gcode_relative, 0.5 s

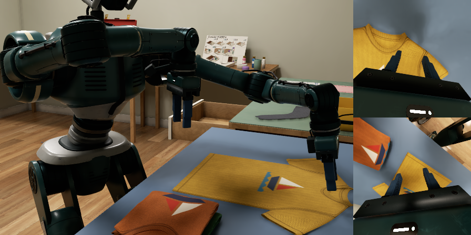R 289 101 993, 0 -1 -100, -96 28 -1, 56. L 604 321 873, 18 11 -98, 48 -88 -1, 56. Base. Camera 1074 -540 1262, -76 60 -25, 62 78 1

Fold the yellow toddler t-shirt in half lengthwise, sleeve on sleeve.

T1 G91 G1 X-8.3 Y15.2 Z-46.1 A0.0 B0.0 C-17.1 S55.7
T2 G91 G1 X0.1 Y0.0 Z-5.9
